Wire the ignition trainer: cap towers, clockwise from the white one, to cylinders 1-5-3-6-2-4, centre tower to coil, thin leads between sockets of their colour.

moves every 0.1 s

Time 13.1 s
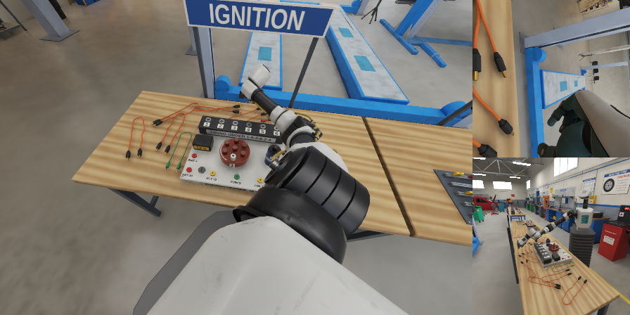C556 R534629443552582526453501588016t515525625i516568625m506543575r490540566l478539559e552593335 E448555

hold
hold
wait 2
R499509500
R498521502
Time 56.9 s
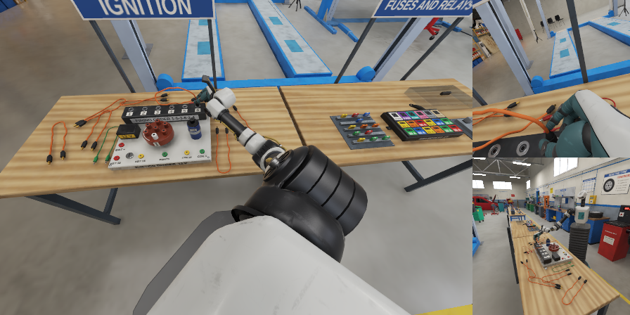C556 R452628424419557511513499599006t515531624i515561626m506544574r490540566l478539560e531612325 E448555

Rt500504500i500499500
Rt500504500
Rt500504500
Rt500504500
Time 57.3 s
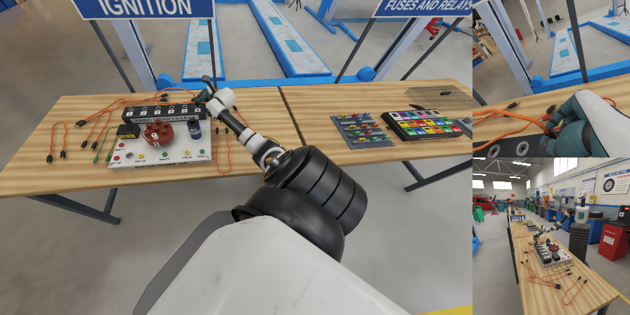C556 R452628424419557511513500599002t515535624i516560626m506544574r490540566l478539560e531611325 E448555

Rt500504500
Rt500504500
Rt500504498i501493498
Rt501510496i502486495m500500497r500500497l501501498
Rt502516493i504480492
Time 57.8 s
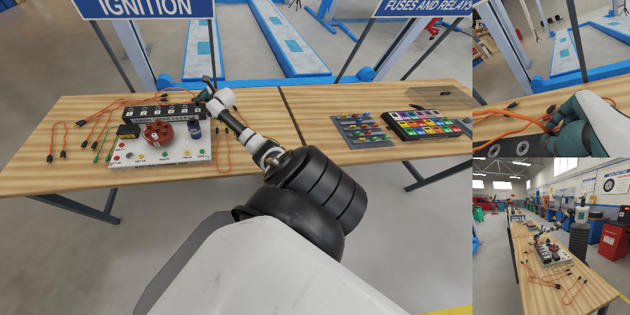C556 R452628424419557511513500599000t515538624i516559626m506544574r490540565l479539559e531611325 E448555

Rt502518493i504480492m500500497l501501497
Rm500500497r500500497
Rt501518493i502480492m500500497l500500498
Rt500519492m500500497r500500497l500500498
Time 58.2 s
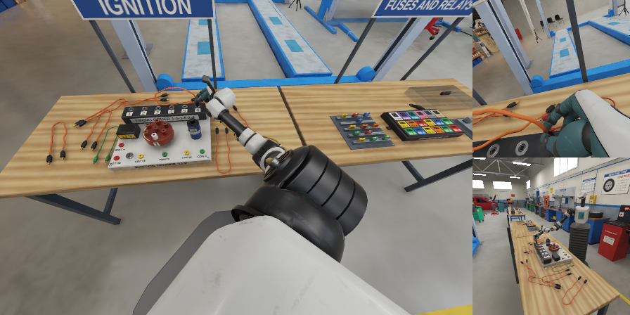C556 R452628424419557511513500599000t517539624i523555625m507544569r490540561l479540556e531612325 E448555

Rt501520492i499480491m500500497r500500497l500500498
Rt502521491m500500497l500501498
Rt502523490i497480490m500500497r500501497l500501498
R502502499t506528487i503474486m500500497l500501498
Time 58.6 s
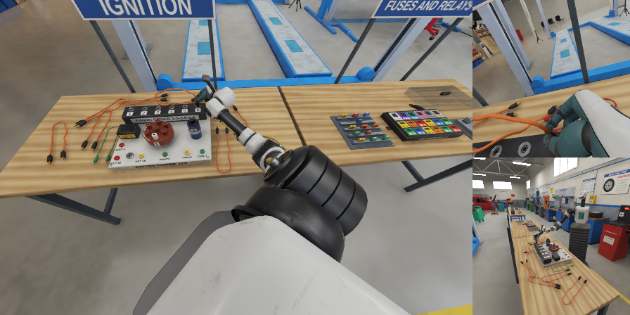C556 R452627424418557511513499599000t512540623i518554625m507544566r491540559l479541553e531611326 E448555

R503504500t508531485i505472484m500500497l500501498
R503506499m500501498r499501499l500501498
R503509498i505472484r499501499
R503512498t507531484
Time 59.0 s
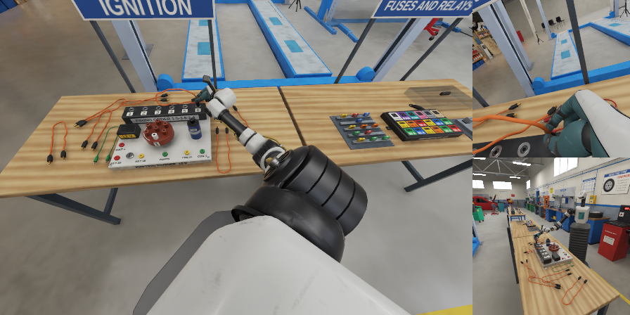C556 R452627424418556512513498599000t512540623i517554624m507545563r490542557l478542551e531611326 E448555

R502514498r500501499
R503516498498501498500
R503519498
R503522498
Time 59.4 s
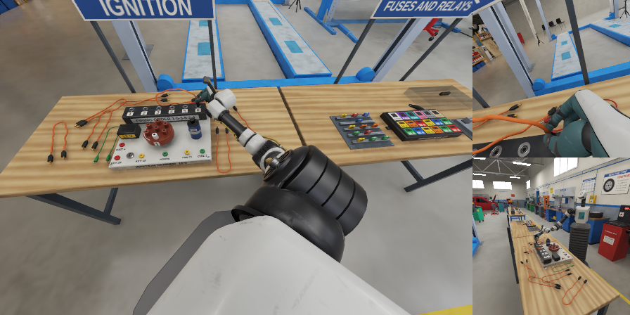C556 R452628425417555512513497599000t512540623i518554624m507545563r490542556l478542551e531612326 E448555

R503524497
R503525497
hold
hold
R503525499494501495500
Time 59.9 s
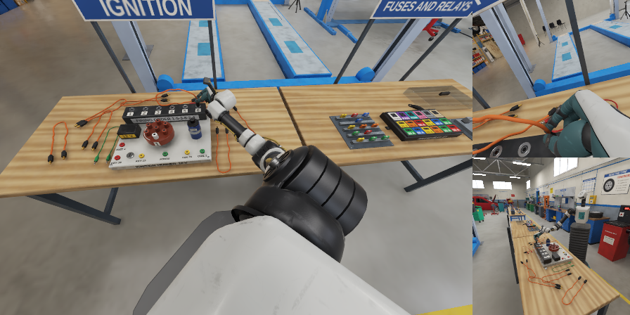C556 R452628425417554513513497599000t512540623i518554624m507545563r490542556l478542551e531612326 E448555

R502525501493501493500
hold
hold
hold
R502526499496501497500
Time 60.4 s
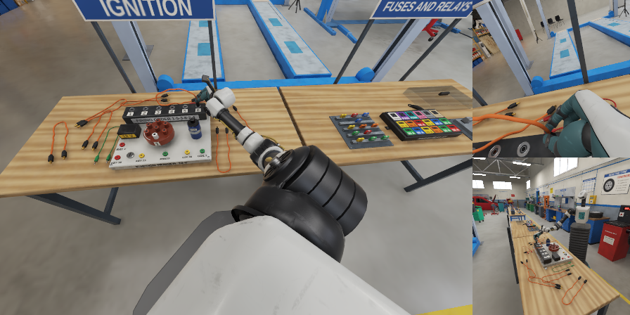C556 R452628426419557511513499599000t512540623i518554624m507545563r490542556l478542551e529611328 E448555

R501526499
R501526498
R502526497496501496500
R504526497
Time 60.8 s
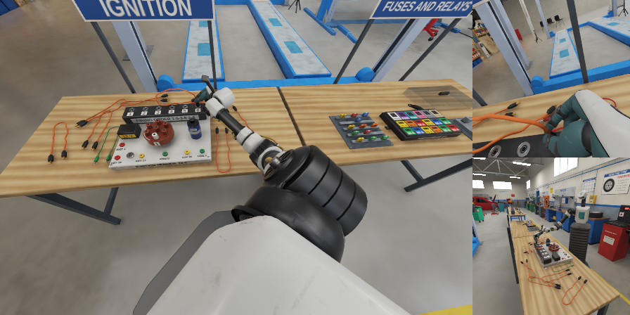C556 R451628426419557512514499599000t512540623i518554624m507545563r490542556l478542551e528611328 E448555

R505526497
R505526498
R505526500
R504526501
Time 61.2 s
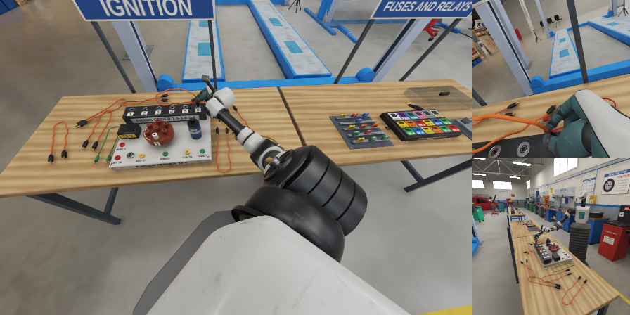C556 R452628426419557511514500599000t512540623i518554624m507545563r490542556l478542551e529611328 E448555

R503527501
R502526500
R501526499
R502526498
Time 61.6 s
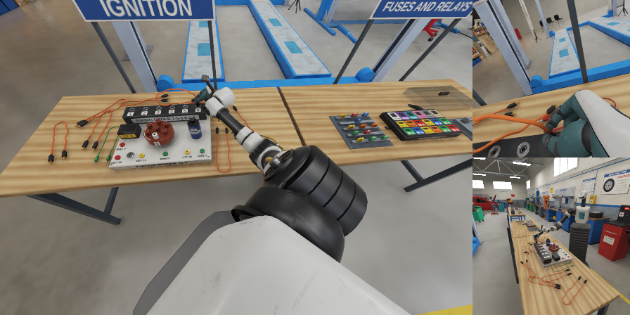C556 R451628427419558511514500599000t513539624i518553624m507545563r490542556l478542551e528611328 E448555

R504526498
hold
hold
hold
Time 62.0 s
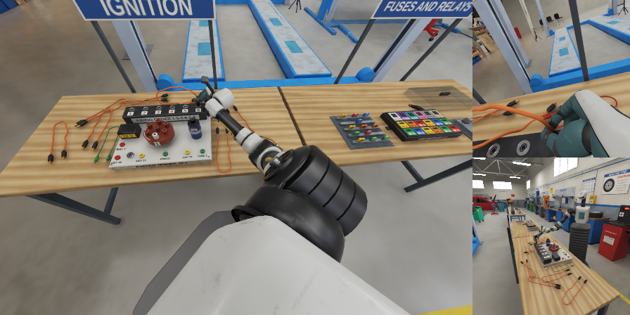C556 R451630426419558511514500599000t520544622i518551623m507545563r490542556l478542551e528612327 E448555

Rt500527486r500501500
hold
R509519496
R512521495498500498500
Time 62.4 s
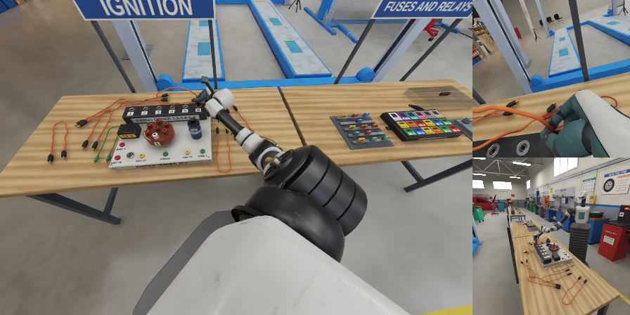C556 R451630426419558511514500599000t520543623i518551623m507545563r490543556l478542551e529612327 E448555

R513522496
R513523498497501498500
R511523499
R508524499
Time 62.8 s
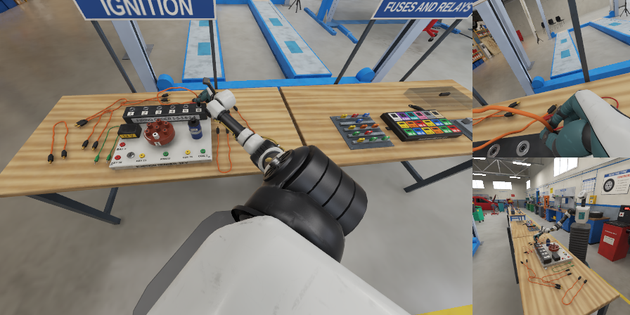C556 R452630426418556512513499599000t520543623i518551623m507545563r490543556l478542551e530612327 E448555

R507525498
R507525496
R508526494
R509527493
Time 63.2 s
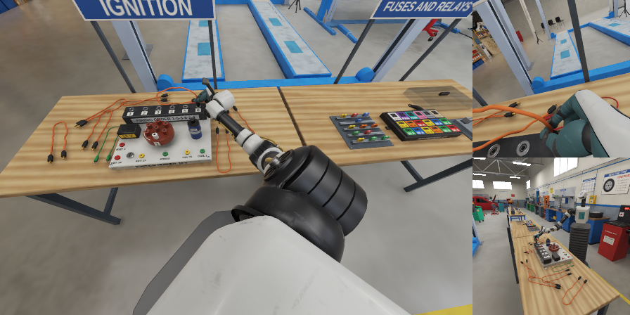C556 R451630426418556512513498599000t520543623i518551623m507545563r490543556l478542551e529612326 E448555

R511527493
R513528495
R512529496
R511530497
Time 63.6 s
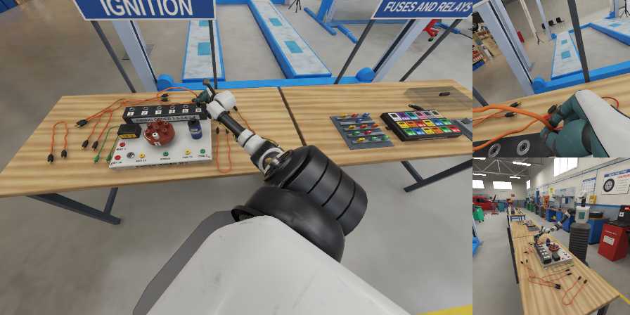C556 R452630425418556512513498599000t521544623i518552624m507545563r490543556l478542551e530612326 E448555

R510530497
hold
R510530497
hold
hold
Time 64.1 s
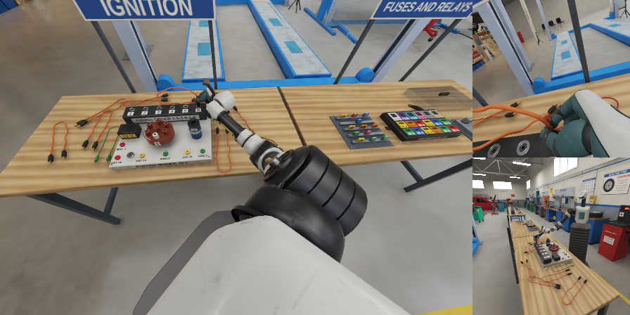C556 R452630426418556512513498599000t521544623i518552624m507545563r490543556l478542551e529612327 E448555

R511530497494501495500
R514530498493502494500
R513530499
R511530500
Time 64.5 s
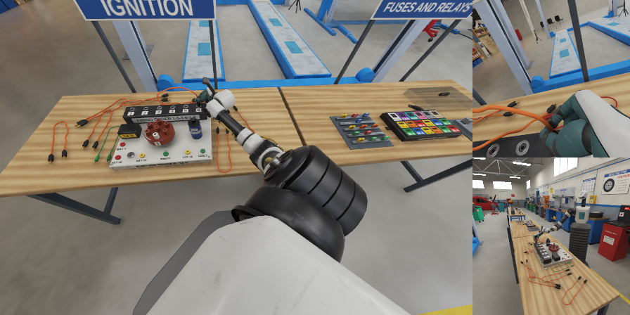C556 R452630426419557512514499599000t521543623i518551623m507545563r490543556l478542551e529612327 E448555

R509530499
R507530498494501496500
R507530496
R508530493
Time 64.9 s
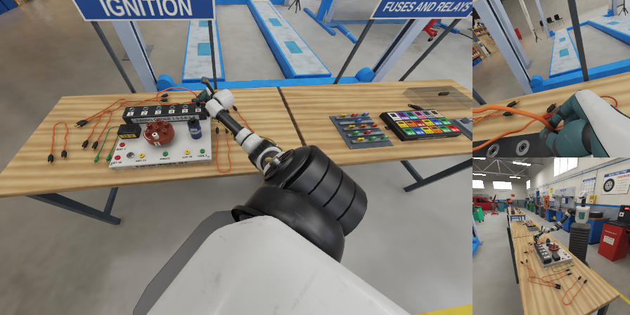C556 R451630426419557511514500599000t521543623i518551623m507545563r490543556l478542551e528612327 E448555

R510530493
R513530494
R514530495
R514530498
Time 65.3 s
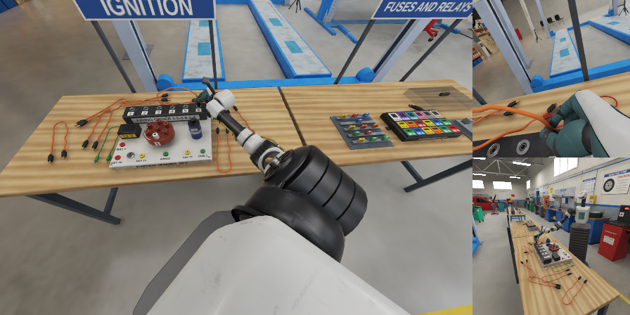C556 R452630425419557511513500599000t521543623i518552624m507545563r490543556l478542551e530612327 E448555

R513530498
R511530497
R510530497
R510530496
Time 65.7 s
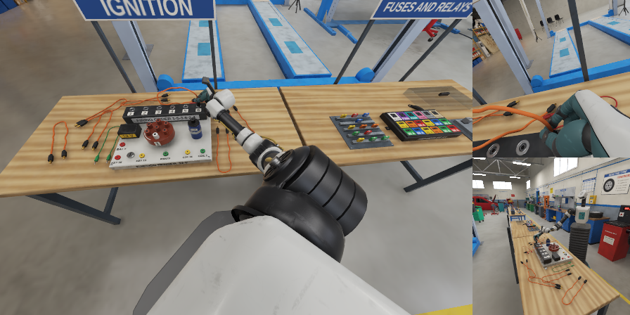C556 R452630426419557511514500599000t521543623i518552623m507545563r490543556l478542551e529612327 E448555

hold
hold
R505515498t499526486i504475486
R500502500t497516492i502485492m500499503r500499502l500499501
R500499500497501497500t495496499i499503499m500498507r500499504l501498506
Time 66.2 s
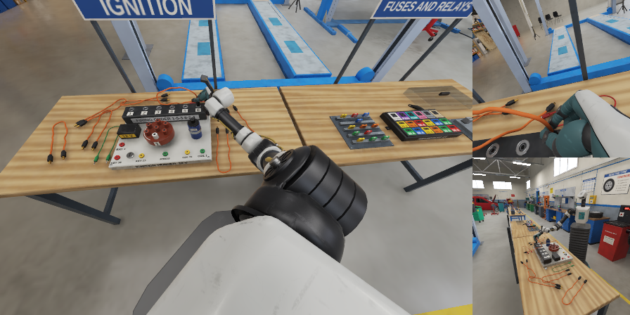C556 R451630426420559510514502599000t520543623i518552623m507545563r490543556l478542551e528611327 E448555

R501499499t495484501i498515502m500499506r500498505
R504497498t496484502i498516503m500500508r500499504l500499504
R505494497t496486502i498515503l500500502
R504495498i499506501m500499503r500500502l500500502
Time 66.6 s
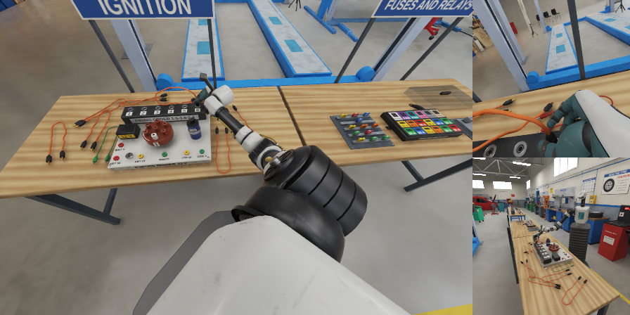C556 R452629425421561510515503599011t516529624i515565625m507544572r490541561l478540556e528611326 E448555

Rt499498500i500501500m499500501r500500502
Rl500500502
Rr500500502
hold
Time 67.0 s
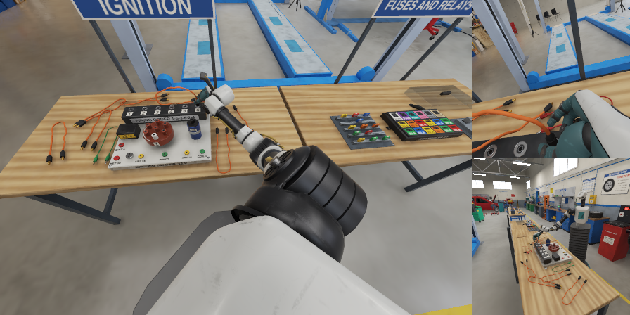C556 R452629425421561510515503599016t515525624i515568626m506544574r490541564l478540559e529611326 E448555

R500498498l501499501
R501497497502500501500t500506500i500494500r500499502
R504497495504499503500
R505497495504499503500i500494500
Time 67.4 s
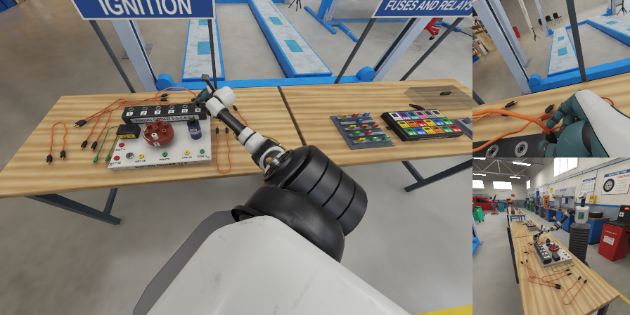C556 R453628424420558511514500599009t515530624i515563626m506544574r490540566l479539560e531611326 E448555

R504498497502499502500t500505500i500493500
Rt500504500i500494500
Rt500505500i501493500
Rt500505500i500498499
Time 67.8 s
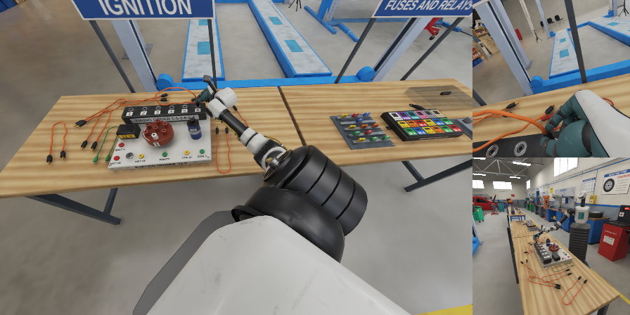C556 R453628424419557511513499599002t515534625i516558626m506544574r490540566l479539560e532611325 E448555

Rt500505500
Rt500505500
Rt501509496i502487496m500500499r500500499l500500499
Rt502518492i504476491m501500497r500500497l500500497
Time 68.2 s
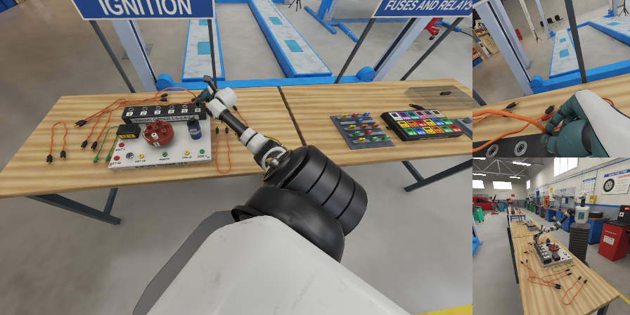C556 R453628424419557511513500599000t515538624i516557626m506544574r490540566l479539559e532611325 E448555

Rt503523489i505472488l501500497
R499498498t502518493i503479491m500500497r500500497
R498499498t501512496i501485495m500500497r500500497l501500497
R496500498t500506498i500491497m500500497
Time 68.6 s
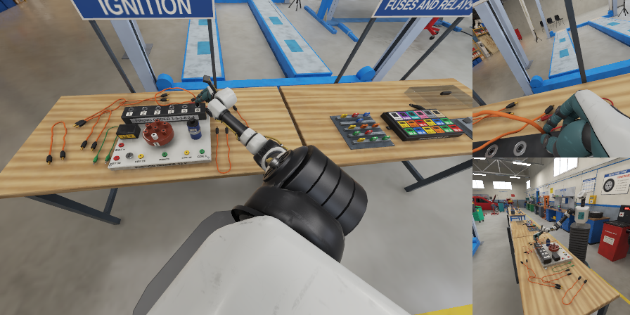C556 R453628424419557511513500599000t516538624i519555626m506544570r490540562l479539556e532611325 E448555

R496501498m500500499r499501499l500501499
R497505497
R498508497
R498510497
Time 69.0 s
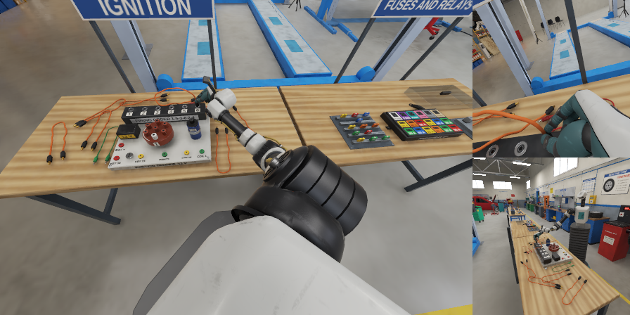C556 R453628424418557512513498599000t515538624i517556626m506544569r490541561l479540555e531612325 E448555

R498512497
R498514497
R498516497m500500501r500500501l500500501
R498518496
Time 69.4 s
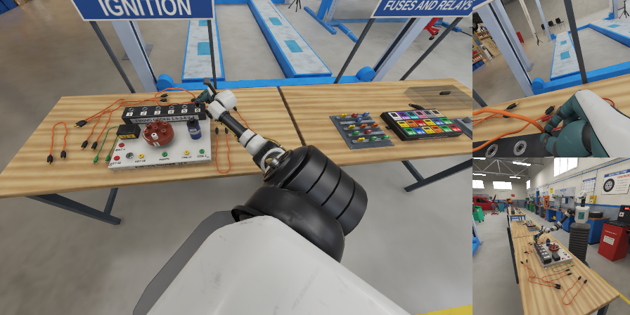C556 R453629424418556512513498599000t518539624i517557626m506544569r490541562l479540556e531612325 E448555

R498518496
R497517497
R497517497
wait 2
R496518497495500497500
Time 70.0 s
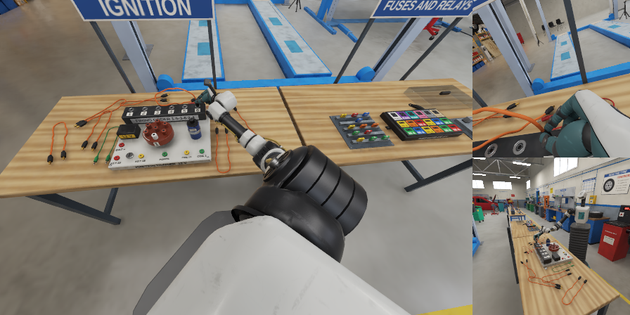C556 R453630425418555513513497599000t518539623i517557626m506544570r490541562l479540556e531612325 E448555

R495519497494500496500
R496521497
R496523496
R496524496
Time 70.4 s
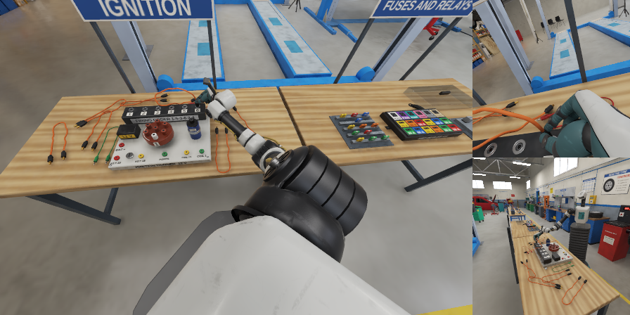C556 R452630425418557512513499599000t518538624i517557626m506544570r490541562l479540556e529612326 E448555

hold
hold
R495524497495501497500
R494524498
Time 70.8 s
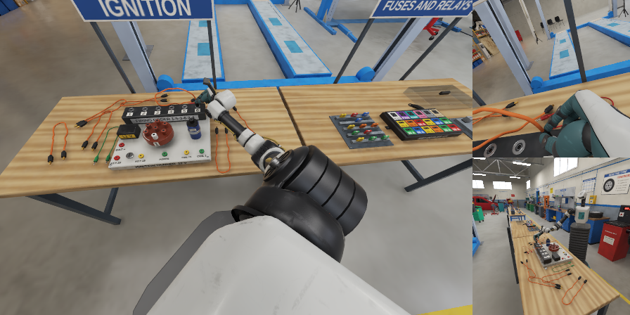C556 R452630426418557512514499599000t519538624i517557626m506544570r490541562l479540556e529612327 E448555

R493525496495500496500
R494525494
R495525493
R497525494
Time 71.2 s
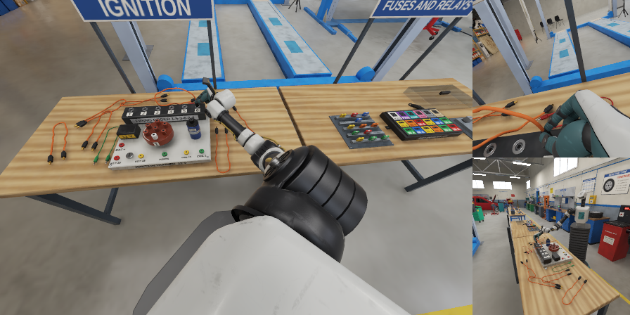C556 R452630425419557512514499599000t519539623i517558627m506544570r490541562l479540556e528612326 E448555

R498525495
R498525496
R497525497
R496525498
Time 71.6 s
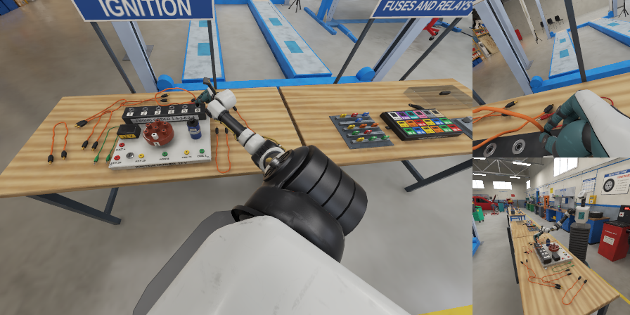C556 R452630426419557512513499599000t519538623i518557626m506544570r490541562l479540556e529612327 E448555

R495525498
R494526497
hold
R496526495
hold
